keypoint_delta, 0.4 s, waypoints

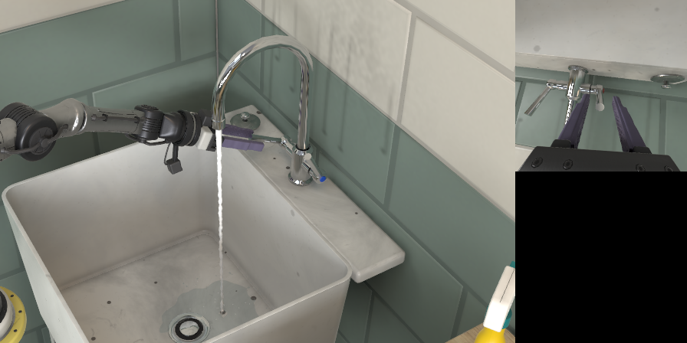R 2 1056 1375, 82 44 36, -42 5 90, 40. Camera 1443, 1 64 77, 100 -1 0

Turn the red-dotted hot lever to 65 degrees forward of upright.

R470483489503501495498501506
